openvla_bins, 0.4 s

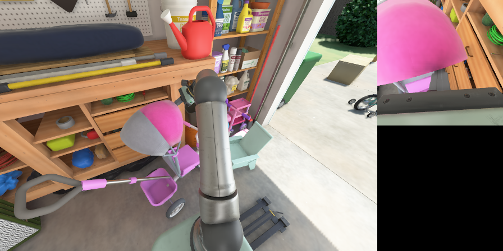R -88 -121 820, -78 50 38, -33 -83 44, 0. Camera 1507, 0 -73 -68

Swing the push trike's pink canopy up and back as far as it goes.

127 127 125 128 128 128 0
